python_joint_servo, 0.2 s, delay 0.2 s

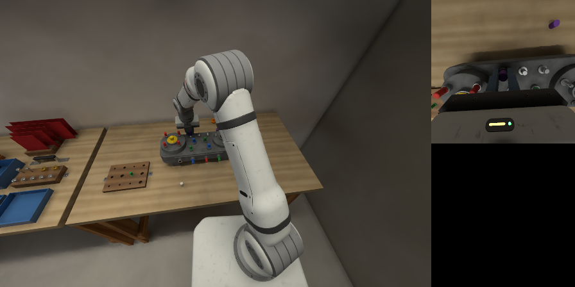R joints -27 35 99 -7 37 27, 596 255 130, 19 1 -98, 9 -100 0, 18. Torso joints 557. Base. Head -3 49. Camera 1 146 725, 65 -3 -76, -5 -100 0
arm.servo_j([-0.472, 0.606, 1.720, -0.124, 0.641, 0.478])
arm.gripper.move(0.018)
torso.move(0.557)
base.move(0.000, 0.000, 0.000)
head.move(-0.051, 0.862)

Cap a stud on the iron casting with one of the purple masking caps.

arm.servo_j([-0.472, 0.615, 1.723, -0.126, 0.628, 0.480])
arm.gripper.move(0.016)
